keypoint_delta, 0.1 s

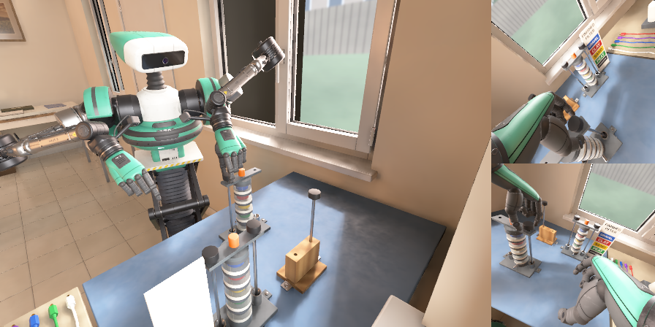R -288 349 616, 25 94 21, 68 -1 -74, 49, tips 15 3 124, 15 90 125, 6 44 75, -10 40 66, -22 39 59. L -69 331 663, -1 100 1, -44 -2 90, 25, tips 15 -20 124, 15 -75 126, 7 -44 74, -10 -41 66, -21 -39 59. Base. Camera 583, -2 41 91, 100 5 0

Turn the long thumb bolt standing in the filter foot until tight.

R500500499500501501500501501t500500500i500500500m500500500r500500499l500500500 L500500499481501482516501512t500500500i500500500m500500499r500500500l500500500 B500500500
